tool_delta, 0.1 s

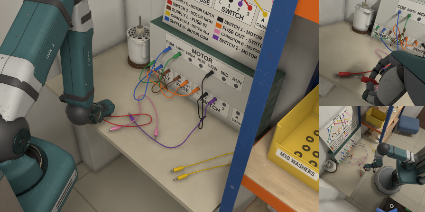R -197 858 823, -28 91 29, 71 0 70, 1, tips 18 34 107, 20 56 108, 7 45 63. Base. Camera 1717, 1 70 72, 100 -1 0

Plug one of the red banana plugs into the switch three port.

R465491478497499508499t501513493i501488493m500500500 B500500500
